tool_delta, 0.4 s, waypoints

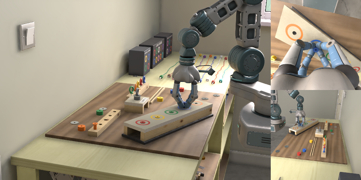R 208 527 1640, 0 100 0, -79 0 -62, 10, tips 0 -14 156, 14 0 157, 0 14 156, -14 0 157. Base. Camera 614, 1 28 96, 100 -3 0

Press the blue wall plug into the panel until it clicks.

R500500500500500500520t500490500i511500500m500510501r490500500 B500500500
